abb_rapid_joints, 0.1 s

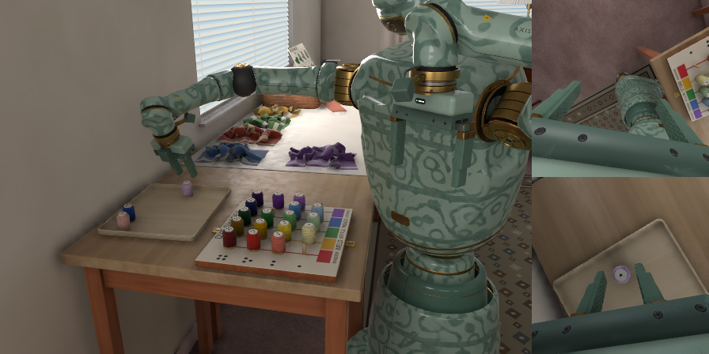R joints 110 54 -105 71 -138 132 -62, 526 -470 80, -38 -20 -90, -48 88 1, 42. L joints 149 62 -104 123 163 -125 105, 406 271 276, 0 0 -100, 0 -100 0, 110. Torso joints 188. Base. Camera 968 746 524, -47 -81 -35, -86 51 -3
T_ROB_R: MoveAbsJ [109.8,54.0,-105.0,70.6,-137.5,132.3,-61.9], vmax, fine, tool0;
T_ROB_R: g_MoveTo 42.5;
T_ROB_L: MoveAbsJ [148.6,62.1,-103.6,122.9,163.5,-124.5,104.8], vmax, fine, tool0;
T_ROB_L: g_MoveTo 110.0;
Set_torso [187.8];
Set_base [0.0,0.0,0.0];

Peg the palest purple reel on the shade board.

T_ROB_R: MoveAbsJ [108.7,54.0,-104.0,70.6,-138.5,131.8,-61.7], vmax, fine, tool0;
T_ROB_L: MoveAbsJ [148.9,62.2,-103.6,122.9,163.9,-124.8,104.9], vmax, fine, tool0;
Set_torso [186.8];
